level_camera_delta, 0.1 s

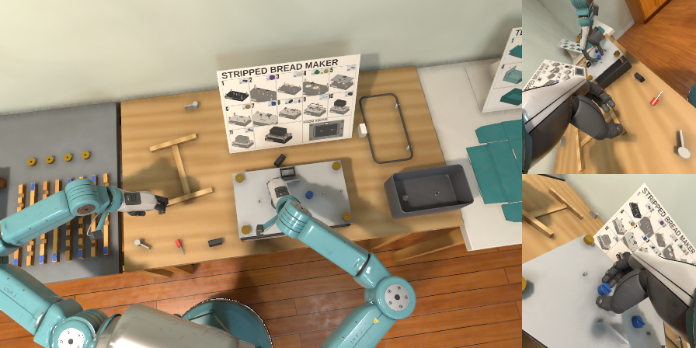R 41 1089 287, 0 100 2, -19 -2 98, 28, tips 14 25 124, 24 68 125, 6 68 125. L -316 1051 241, 0 100 0, -97 0 -25, 35, tips 15 -22 124, 24 -72 125, 6 -72 125. Base. Camera 1195, 0 95 32, 100 0 0

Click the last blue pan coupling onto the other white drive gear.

R499496501499500500501t501500500i500500500m500500500 L500500500500500500501t501500500i501500500m500500500 B500500500
